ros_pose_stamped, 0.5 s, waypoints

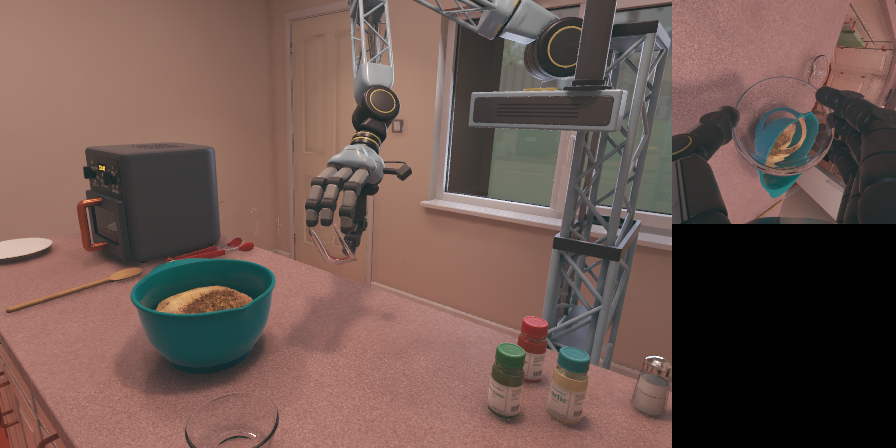R 203 663 218, -21 63 -74, -21 72 67, 103, tips 0 -65 176, 30 43 178, 0 61 178, -30 53 178. Camera -267 1205 429, 64 -72 -27, -75 -66 1
pose: {position: {x: 0.2034, y: 0.6625, z: 0.2176}, orientation: {x: 0.136, y: -0.924, z: -0.352, w: 0.062}}
gripper: {position: 0.1033}
thumb: {thumb_x: 0.0000, thumb_y: -0.0654, thumb_z: 0.1760}
index: {index_x: 0.0303, index_y: 0.0428, index_z: 0.1776}
middle: {middle_x: 0.0000, middle_y: 0.0612, middle_z: 0.1777}
ring: {ring_x: -0.0303, ring_y: 0.0534, ring_z: 0.1780}

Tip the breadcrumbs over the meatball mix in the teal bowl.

pose: {position: {x: 0.1633, y: 0.6113, z: 0.1957}, orientation: {x: 0.087, y: -0.948, z: -0.235, w: 0.198}}
gripper: {position: 0.0885}
thumb: {thumb_x: 0.0000, thumb_y: -0.0483, thumb_z: 0.1762}
index: {index_x: 0.0303, index_y: 0.0422, index_z: 0.1780}
middle: {middle_x: 0.0000, middle_y: 0.0451, middle_z: 0.1777}
ring: {ring_x: -0.0303, ring_y: 0.0409, ring_z: 0.1771}
